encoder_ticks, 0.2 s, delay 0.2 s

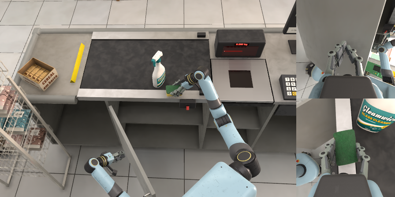R joints 67 30 83 56 -105 -32, 679 -343 887, 48 44 -76, 68 -73 1, 54. L joints 57 7 64 62 -104 6, 641 119 709, -2 -81 -58, -13 -57 81, 0. Torso joints 195. Camera -36 362 2305, 45 -32 -83, -66 -75 -7
2810,2384,2991,2681,850,1687,54,2696,2130,2778,2757,860,2119,0,195

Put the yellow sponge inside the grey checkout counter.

2677,2293,3254,2565,827,1901,53,2696,2130,2779,2757,860,2120,0,195
